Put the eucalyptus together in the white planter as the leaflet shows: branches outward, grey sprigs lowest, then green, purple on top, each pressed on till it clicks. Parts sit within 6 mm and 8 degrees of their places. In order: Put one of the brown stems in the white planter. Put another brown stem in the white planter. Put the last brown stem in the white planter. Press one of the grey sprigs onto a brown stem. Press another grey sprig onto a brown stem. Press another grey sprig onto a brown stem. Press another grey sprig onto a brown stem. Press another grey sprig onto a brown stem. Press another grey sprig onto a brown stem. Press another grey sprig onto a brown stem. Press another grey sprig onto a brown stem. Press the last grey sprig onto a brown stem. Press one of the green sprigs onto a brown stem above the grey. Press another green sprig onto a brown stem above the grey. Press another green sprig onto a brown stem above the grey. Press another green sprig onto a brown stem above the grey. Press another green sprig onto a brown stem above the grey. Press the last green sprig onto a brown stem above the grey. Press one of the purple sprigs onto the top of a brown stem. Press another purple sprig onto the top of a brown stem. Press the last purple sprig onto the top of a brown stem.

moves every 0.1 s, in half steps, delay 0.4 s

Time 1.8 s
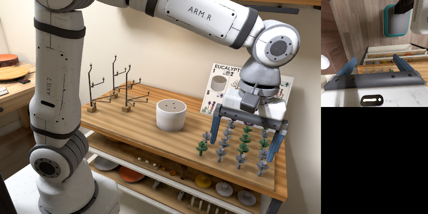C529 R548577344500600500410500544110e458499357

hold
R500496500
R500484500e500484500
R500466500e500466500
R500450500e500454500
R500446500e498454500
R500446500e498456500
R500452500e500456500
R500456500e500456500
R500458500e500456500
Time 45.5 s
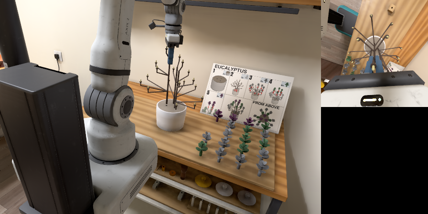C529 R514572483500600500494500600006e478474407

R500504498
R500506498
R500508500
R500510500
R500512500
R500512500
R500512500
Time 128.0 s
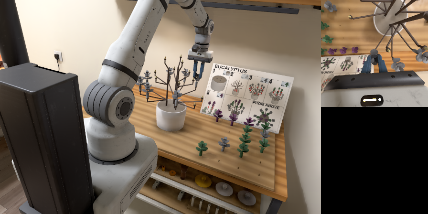C529 R551593503500600500409500542019e503492435

hold
hold
R500500500500500500500
hold
hold
hold
R500500500500500500510
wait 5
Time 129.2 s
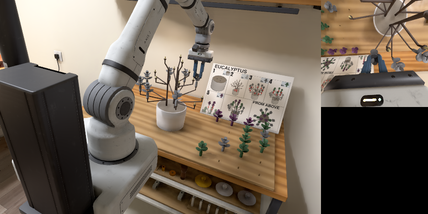C529 R551592503500600499409500542024e503493435

R498478499
R498456499
R499446496500496500500
R501458489500492500500
R508478475500484500500
R515492459500476500500
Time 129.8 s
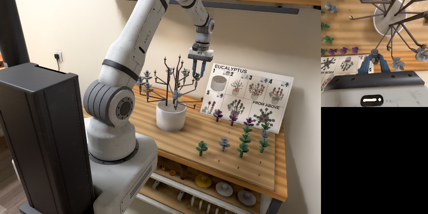C529 R551588503500600499409500542029e502491434

R520498446500468500500
R522498441500462500500
R522500439500460500500
R521500437500460500500
R521500437500462500500
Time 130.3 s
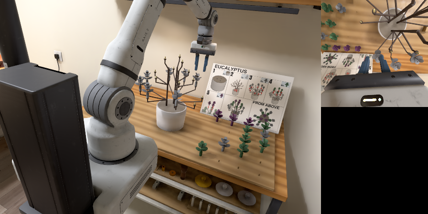C529 R554583496500600499404500527029e501488428

R522498439500462498500
R522502439498460499500
R522508439498460500500
R522522439500462500500
R522538439500462500500
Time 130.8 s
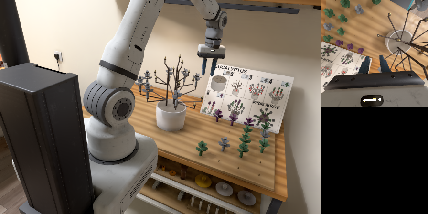C529 R560583479500600500401500489029e501484420

R522560439500460500500
R522576439498460500500
R522586439498462499500
R522588439500462498500
R521586437500460500500
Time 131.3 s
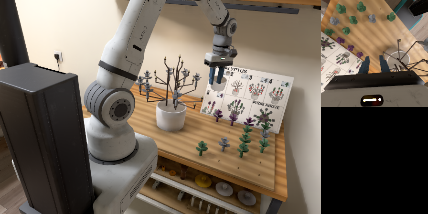C529 R565590465500600500409500459029e504483415

R521582437500460500500
R522580439500462500500
R520576439500462498500
R521570443500462498500
R520562446500466498500
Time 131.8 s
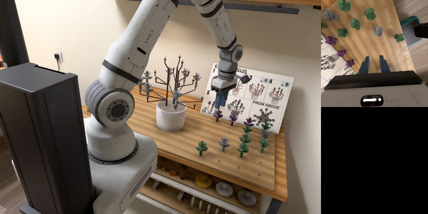C529 R571612450500600499428500431029e514488414

R516550457500474500500
R511536468500480500500
R504518484
hold
hold
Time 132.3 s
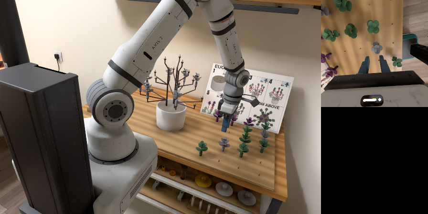C529 R576629436501600500451500413029e526495412

hold
hold
R500510502
R500520502
R500530502
R500532500
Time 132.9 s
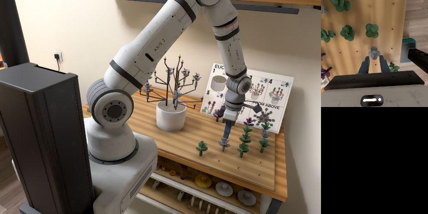C529 R577631434501600500455500410029e527496412

R500528500
R500520500
R500512500
R500506500
hold
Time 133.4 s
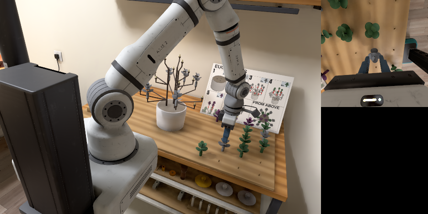C529 R577638435501600499455500410029e531500414

hold
R500500500500498500471
hold
R500500500500500500500
hold
hold
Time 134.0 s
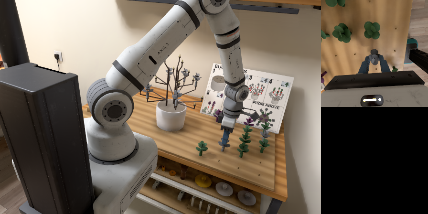C529 R577639435501600500455500410029e532501414

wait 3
R500486500
R500470500
R496446501
R490430502500504500500
R480414509500510500500
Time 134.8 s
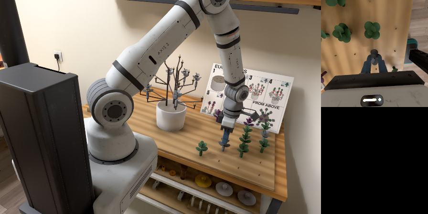C529 R577639435501600499456500410019e532501414

R467408514500514500500
R456408521500518500500
R449410525500522500500
R449410525499524502500
R449410525500522502500
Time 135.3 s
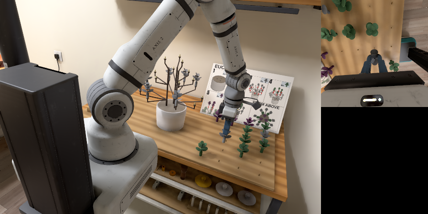C529 R574623436501600500452500412019e520490410

R449412525500522502500
R445414526500524502500
R438426532500528502500
R430442534500530500500
R434464533500530500500
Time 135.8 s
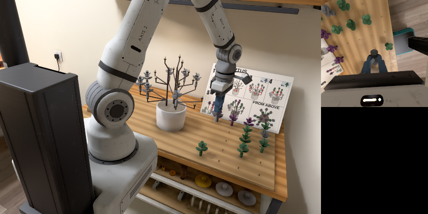C529 R560598442501600499435500424019e500479405

R443482527500524502500
R464502519500516502500
R480516511500510502500
R491514504
hold
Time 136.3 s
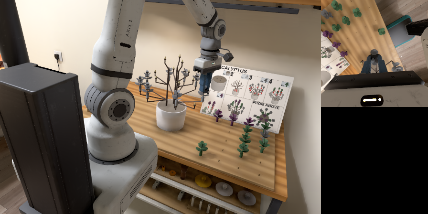C529 R546586449501600499420501440019e485474400

R500500500
hold
hold
hold
hold
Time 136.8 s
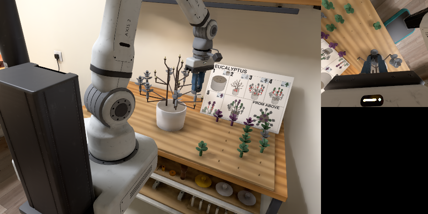C529 R542587451500600499416500445019e485474401

R502502500
R504504501
R504508501
R502510501
R500512500
R500512500
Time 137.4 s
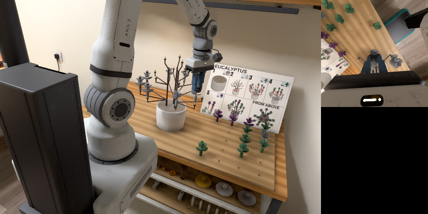C529 R542588451500600499416500445019e486475401

R500512500
R500512500
R500512500
R500512500
R500512498
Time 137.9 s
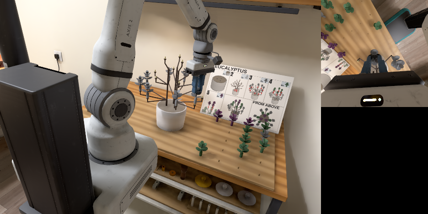C529 R542591451500600499416500445019e487475403

R498516500
R498518500
R500500502500500500500
R499498502
hold
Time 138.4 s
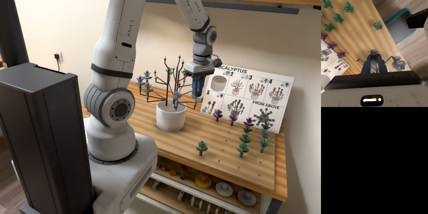C529 R543593451501600499416501446019e488475403

hold
hold
hold
R500500500500500500500
hold
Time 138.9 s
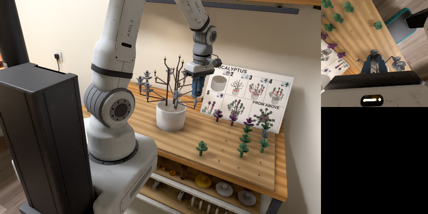C529 R543592451501600500416501445019e488475403

hold
hold
R500500500500500500510
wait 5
R498478500498500500500
R500456498
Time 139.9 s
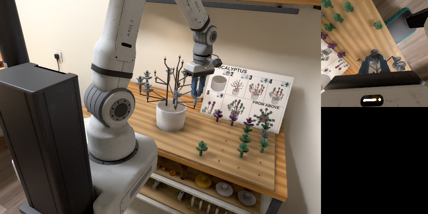C529 R543592451501600500416501445029e488475403

R503450497500502500500
R513460495500506500500
R534478489500516500500
R556492484500524500500
R573500478500532500500
R581502478500536500500
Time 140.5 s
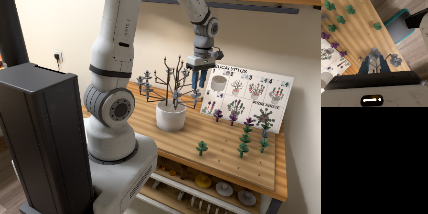C529 R543584451501600499415500447029e484474400

R584504481500540500500
R584506483500540500500
R585512487500540500500
R584522490500538500500
R585540493500538498500
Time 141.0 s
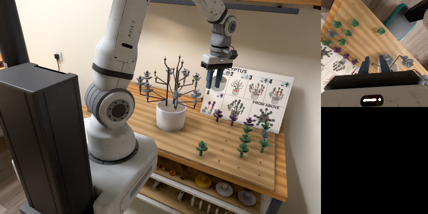C529 R561583446500600500404500472029e494477403

R585556495500538498500
R586568497500540498500
R584574500500538500500
R583578504500538500500
R584578506500538498500
